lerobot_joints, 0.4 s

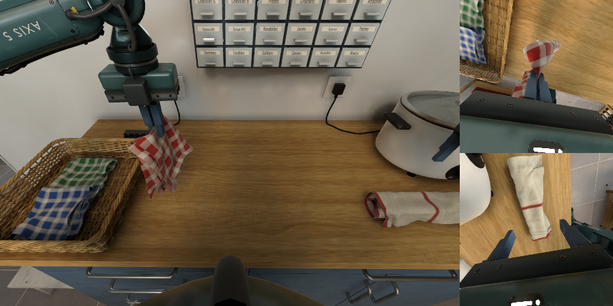R joints 113 85 -103 100 -86 99 -75, 387 -479 1055, 0 0 -100, -100 0 0, 90. L joints 104 38 -82 102 -76 104 -109, 434 146 1132, 1 1 -100, 8 -100 -1, 3. Torso joints 424. Base. Head 0 42. Camera 113 0 1358, 74 0 -67, 0 -100 0
{"right_j1.pos": 112.7, "right_j2.pos": 84.9, "right_j3.pos": -102.6, "right_j4.pos": 99.7, "right_j5.pos": -86.2, "right_j6.pos": 99.3, "right_j7.pos": -74.8, "right_grip.pos": 82, "left_j1.pos": 104.2, "left_j2.pos": 37.9, "left_j3.pos": -82.0, "left_j4.pos": 101.9, "left_j5.pos": -76.1, "left_j6.pos": 103.8, "left_j7.pos": -108.7, "left_grip.pos": 3, "t1.pos": 423.6, "forward.pos": 0.0, "left.pos": 0.0, "turn_left.pos": 0.0, "pan.pos": 0.1, "tilt.pos": 42.0}

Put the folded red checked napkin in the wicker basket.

{"right_j1.pos": 112.7, "right_j2.pos": 84.9, "right_j3.pos": -102.6, "right_j4.pos": 99.8, "right_j5.pos": -86.2, "right_j6.pos": 99.3, "right_j7.pos": -74.7, "right_grip.pos": 82, "left_j1.pos": 104.5, "left_j2.pos": 40.6, "left_j3.pos": -82.3, "left_j4.pos": 101.0, "left_j5.pos": -76.4, "left_j6.pos": 104.6, "left_j7.pos": -105.9, "left_grip.pos": 1, "t1.pos": 423.5, "forward.pos": 0.0, "left.pos": 0.1, "turn_left.pos": 0.0, "pan.pos": 0.1, "tilt.pos": 42.0}
